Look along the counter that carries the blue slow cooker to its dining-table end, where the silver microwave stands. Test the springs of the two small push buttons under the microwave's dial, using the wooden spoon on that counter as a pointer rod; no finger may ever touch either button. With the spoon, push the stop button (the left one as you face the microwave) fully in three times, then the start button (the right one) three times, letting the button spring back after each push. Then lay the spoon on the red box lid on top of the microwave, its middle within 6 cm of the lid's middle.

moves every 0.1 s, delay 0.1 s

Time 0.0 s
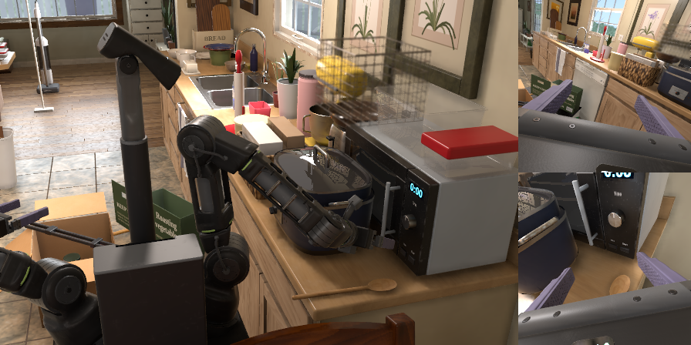C523 R579679566553550568581491443110e475601541 L343676602549507587587495452110e341628477

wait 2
L501502500
Re497505501 L501504500e500504500
R501499500e495509501 L500506500e501507500
Re494511501 L500508500e501509500
Re494511502 L500509501e500510500
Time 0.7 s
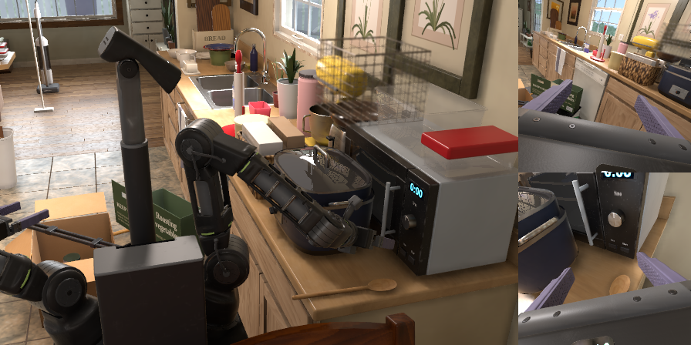C523 R579679566553550568581491443110e473603541 L343678602549507587587495452110e341630477

Re493513502 L501511501e500512500
Re492515502 L501513500e500513500
Re492517503 L500514500e501515500
Re492519503 L500516500e500516500
Re492520503 L501518500e500518500
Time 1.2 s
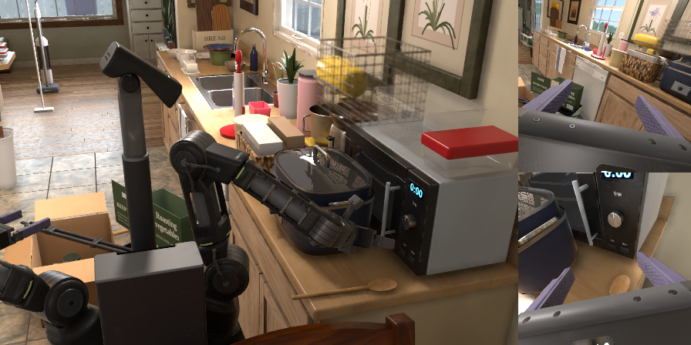C523 R579679566553550568581491443110e470611542 L343685602548507587587495452110e341637477

Re492521503 L501518500e500519500
Re493522503 L500519500e500520500
Re494522503 L500520500e500520500
Re494522503 L501521501e499521500
Re495522502 L501522501e499521500
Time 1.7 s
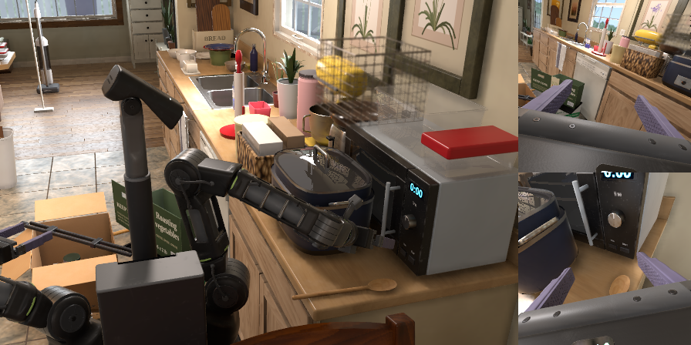C523 R579679566553550568581491443110e466622544 L343696602549507587587495452110e341648477

Re496522502 L500522500e499521500
Re497522502 L500522500e499521500
Re497522502 L501521500e500521500
Re498522502 L501521500e500521500
Re498522502 L501521500e500521500
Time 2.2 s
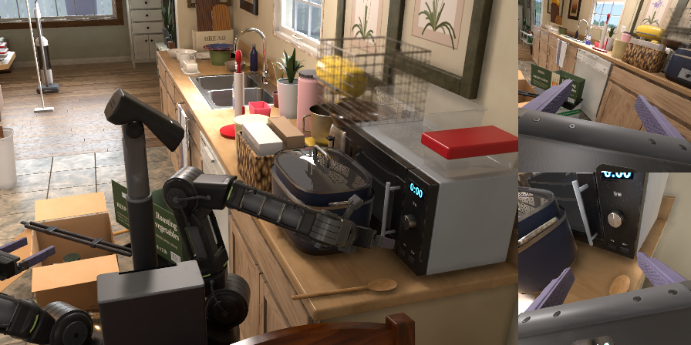C523 R579679566553550568581491443110e463635545 L343709602549507587587495452110e341660477

Re499521502 L500520500e500521500
Re500521501 L500519500e500520500
Re500521501 L501518500e501519500
Re501521501 L501517500e502519500
Re501520501 L501516500e502518500
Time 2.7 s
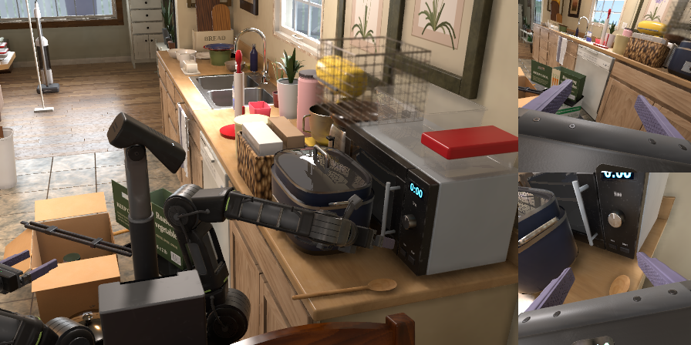C523 R579679566553550568581491443110e463646546 L343720602549507587587495452110e341671477

Re501516500 L500515500e501515500
Re501513500 L500513501e500513501
R500501500e501511500 L501511501e499512500
Re501509500 L501509500e500510500
L500507500e500507500
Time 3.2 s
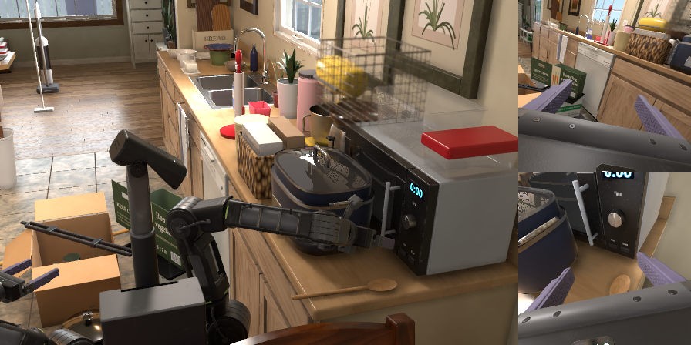C523 R579679566553550568582491443110e464655547 L343727602549507587587495452110e341679477

L500506500e500506500
R501501501 L501504500
hold
hold
hold
hold
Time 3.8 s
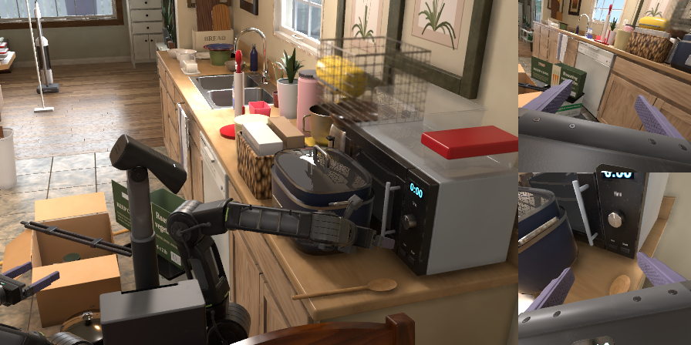C523 R579679566553550568582491443110e464657547 L343729602549507587587495452110e341682477

R500503500500502500460 L500500500
R500506500500504501460e491503498
R499510499500508502460e484506497
R498513499500512502500e477509499
R497516499500514502460e474511503
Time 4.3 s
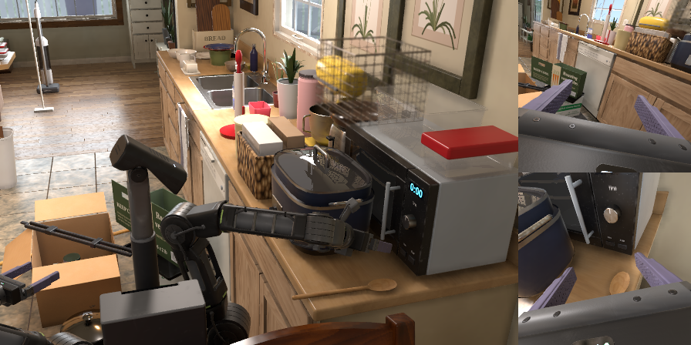C523 R579682565558550564576493436099e460659546 L343729602549507587587495452110e341682477

R496519499500515503460e474513507
R496520499500516504460e475515510
R496520499500516503464e477515511
R496519498500516503500e478515513
R496519498500517503500e481516515
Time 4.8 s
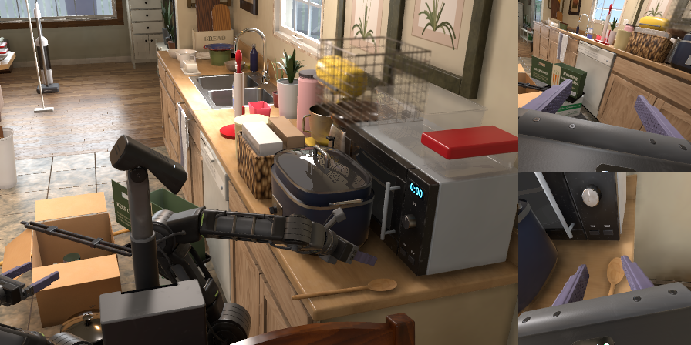C523 R576693565572553545554497416054e446666549 L343729602548507587587495452110e341682477

R496520498500516503500e483516517
R496520498500516503500e486516517
R496518498500515503500e489515516
R496516499500513503500e491513514
R497511499500509502500e495509509
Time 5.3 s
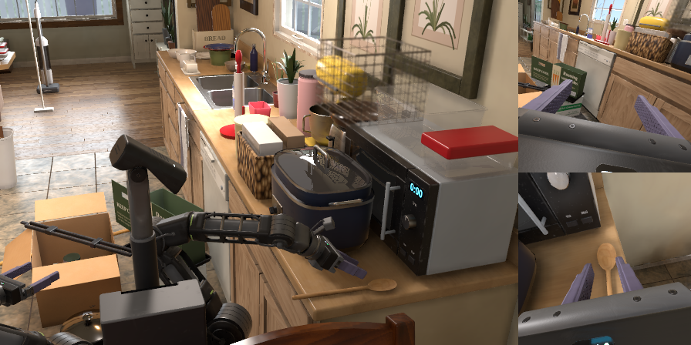C523 R574703564579557522527500404040e438675558 L343730602548507587587495452110e341682477

R499507499500505502500e497505505
R500503500500502501500e499501502
hold
hold
hold
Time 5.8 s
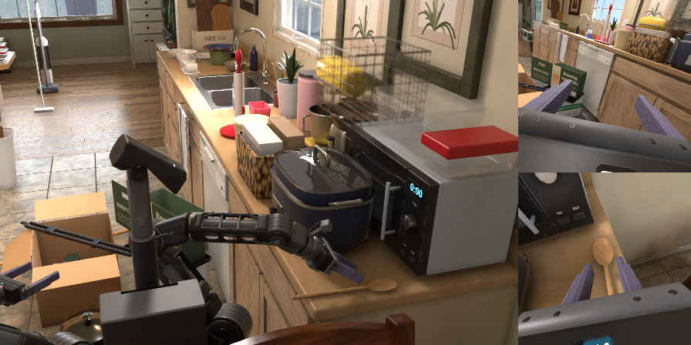C523 R573705564579559516520500402040e436677561 L343730602549507587587495452110e341682477

hold
hold
hold
R502500500
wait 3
R501503500
R500507500
R500512500
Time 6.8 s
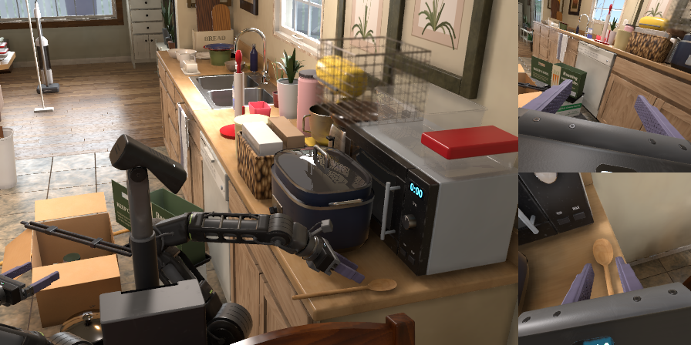C523 R573706564579559517520500402040e436677561 L343730602549507587587495452110e341682477

R500517500500499500500
R500519500
R500519500500499500500
R500514501
R500509500
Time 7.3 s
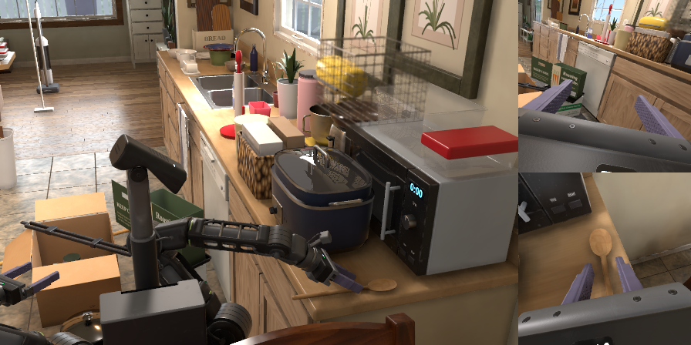C523 R573714564579558518522500402040e435677558 L343730602549507587587495452110e341682477

hold
hold
R501501500500500501460
hold
hold
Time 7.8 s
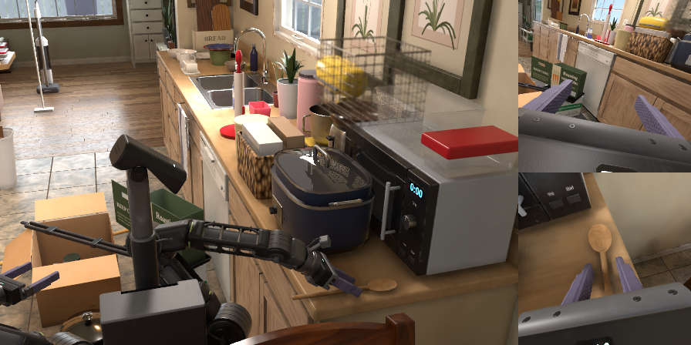C523 R572717564579559518522500402040e435677557 L343730602549507587587495452110e341682477

hold
hold
hold
hold
hold
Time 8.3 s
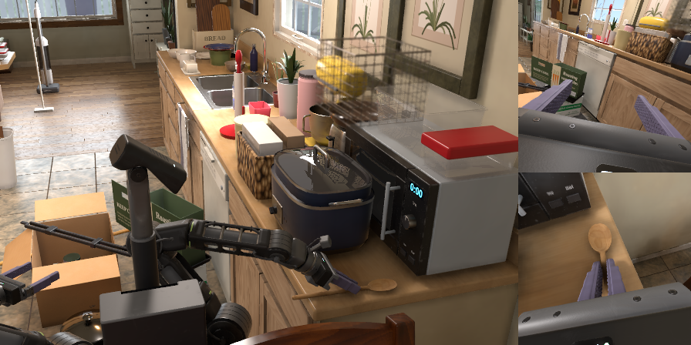C523 R572717564579559518522500402011e435677557 L343730602549507587587495452110e341682477

hold
hold
R501495500
R501489501
R502483506
R505481512500499500500
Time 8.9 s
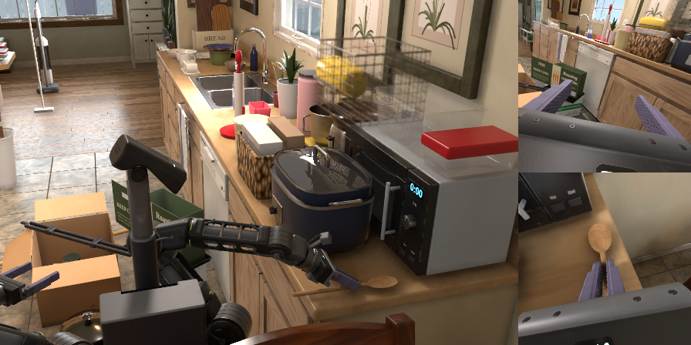C523 R573713564579559518522500402010e435677558 L343730602549507587587495452110e341682477

R509485517500494501500
R512489520499489502500
R514492525499488502500
R515493528500489502500
R512495523500492502500
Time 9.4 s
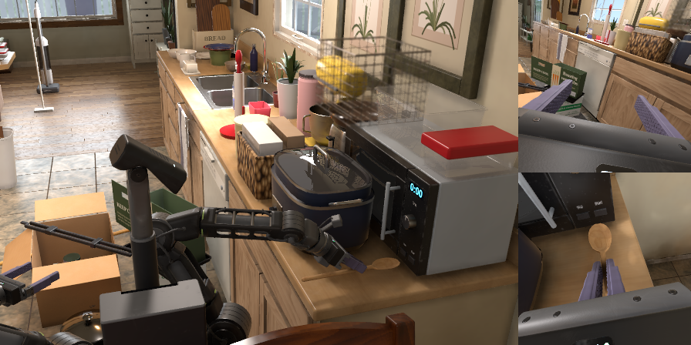C523 R578707576573562528536500407010e443670555 L343730602549507587587495452110e341682477

R507496514500495501500
R503498506
R501500502
hold
hold
R504500501500500501500
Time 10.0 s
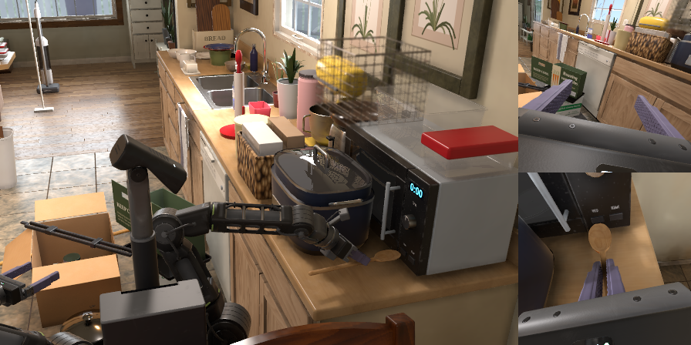C523 R581705581571563533542500409010e449665553 L343730602549507587587495452110e341682477

R508500502
R509500503
R508500502
R507500501
R506500501500500500500
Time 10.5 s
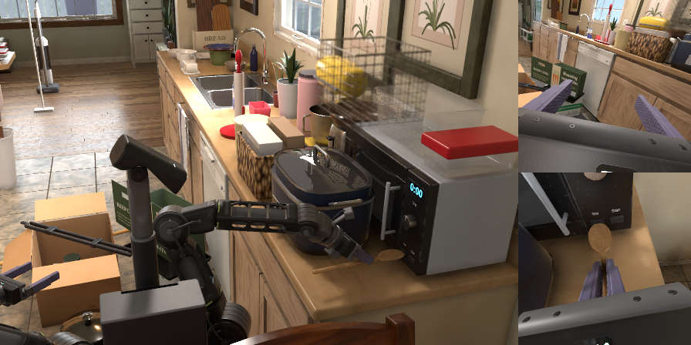C523 R584705582570564533542500409010e452663553 L343730602549507587587495452110e341682477

hold
hold
hold
R502500500
R499500499
R497500499
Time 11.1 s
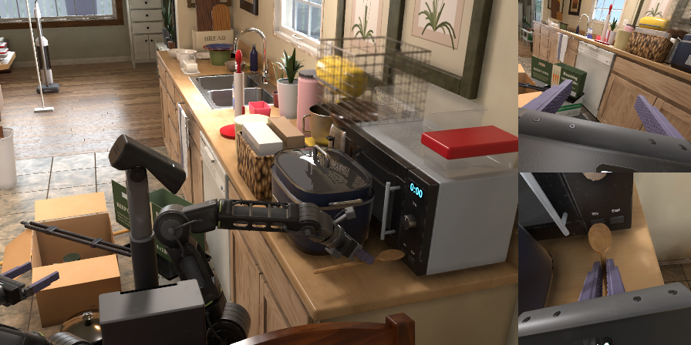C523 R584705582569564533542500409010e453663553 L343730602549507587587495452110e341682477

R497499499
R501500500
R505500501
R507500501
R506500501
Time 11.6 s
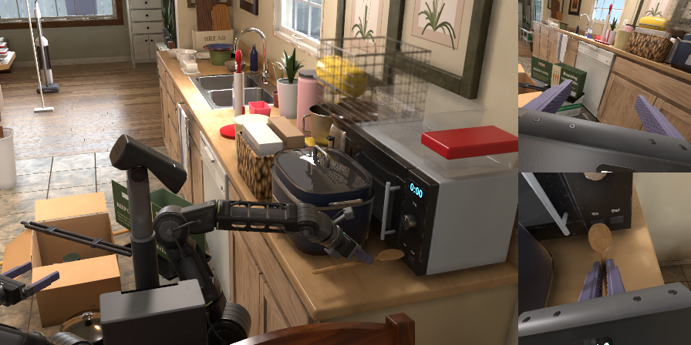C523 R584705582570564533542500409010e452663553 L343730602549507587587495452110e341682477

hold
hold
R501501500
R498501499
R497500499
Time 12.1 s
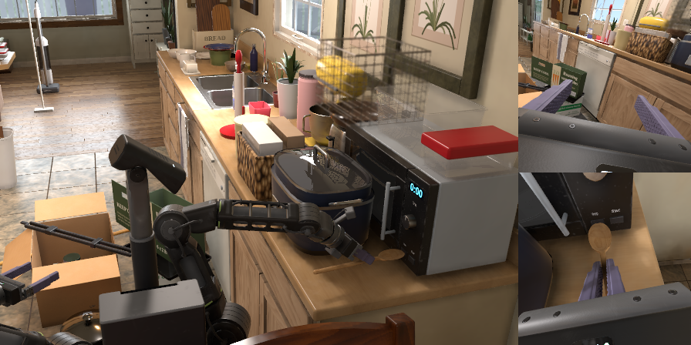C523 R584705582570564533542500409010e453663553 L343730602549507587587495452110e341682477

R497499499
R501500500
R506500501
R507501502
R506500501
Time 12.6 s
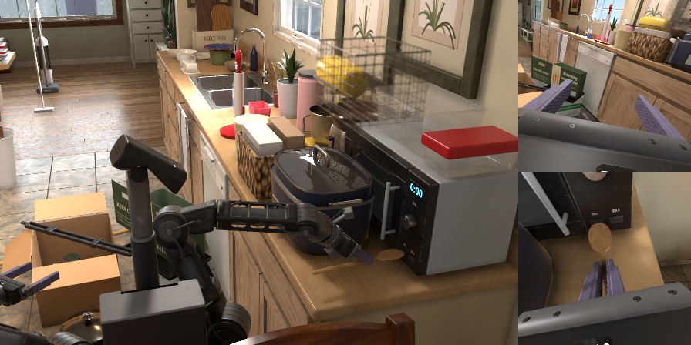C523 R584705582570564533542500409010e452663553 L343730602549507587587495452110e341682477

hold
R504500501
R501500500
R498500499
R495500498
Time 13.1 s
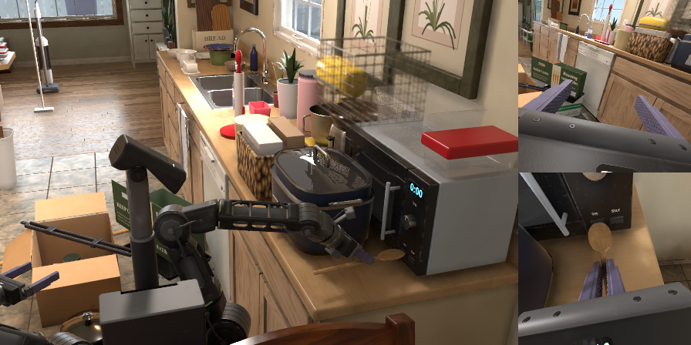C523 R584705582569564533542500409010e453663553 L343730602549507587587495452110e341682477

R495500498
R497500499
R499500500
hold
hold
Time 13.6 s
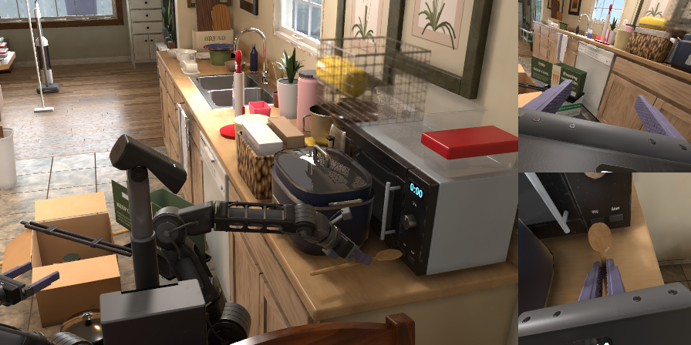C523 R582705582570564533542500409010e450664553 L343730602549507587587495452110e341682477

R502500494
R503500487
R505501481
R507501478
R508500482
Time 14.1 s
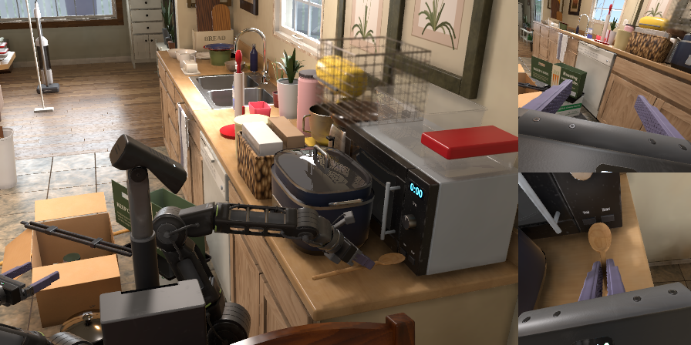C523 R583705575570564533542500409010e451663551 L343730602549507587587495452110e341682477

R508500489
R508500496
R508500501
R507500502
R506499501
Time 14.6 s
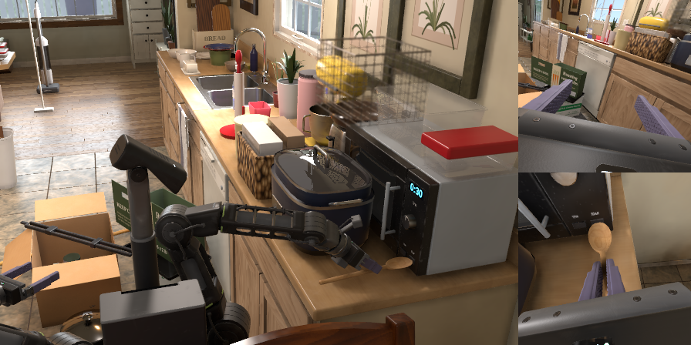C523 R587706572570564533542500409010e455661549 L343730602549507587587495452110e341682477

hold
R504500501
R501500501
R498500500
R496500499
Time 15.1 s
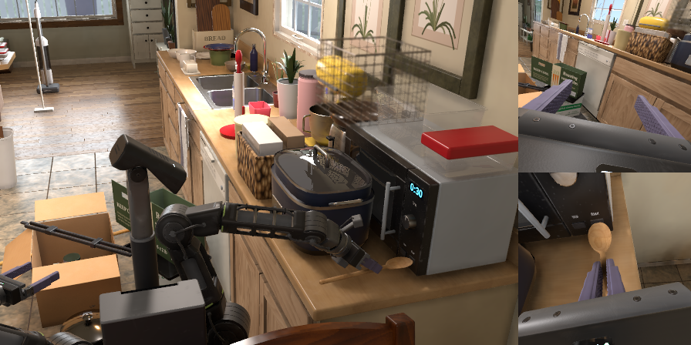C523 R587705572570564533542500409010e456661549 L343730602549507587587495452110e341682477

R497500499
R502500500
R506500502
R507500502
R505500501
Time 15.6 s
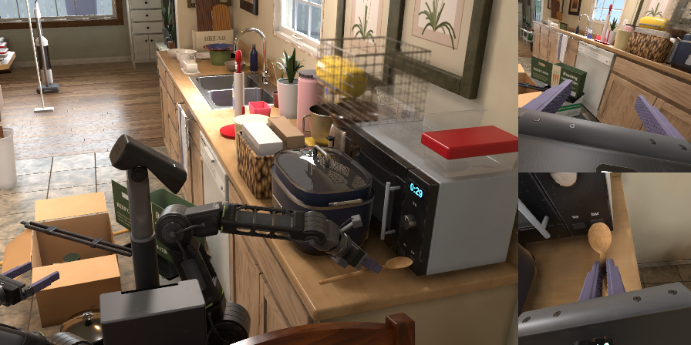C523 R587705572570564533542500409010e455661549 L343730602549507587587495452110e341682477

R505500501
hold
R501500501
R498500500
R497500499
